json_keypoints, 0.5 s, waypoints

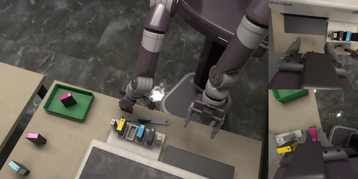R 528 -106 892, 14 -38 -92, -93 -35 1, 40. L 458 209 1002, 41 13 -90, 31 -95 1, 84. Base. Camera 780 279 1793, -31 -38 -87, -70 72 -7
{"right": {"points": [511.2, -61.0, 1001.7, 555.6, -95.9, 891.7, 499.8, -117.1, 892.0]}, "left": {"points": [407.9, 193.5, 1109.8, 473.7, 159.4, 1002.0, 441.6, 258.3, 1001.3]}, "base": [0.0, 0.0, 0.000]}

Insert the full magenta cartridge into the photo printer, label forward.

{"right": {"points": [509.8, -61.8, 995.8, 537.1, -102.9, 885.9, 518.4, -110.0, 885.8]}, "left": {"points": [407.4, 192.5, 1109.7, 473.6, 158.9, 1002.0, 440.6, 257.5, 1001.2]}}
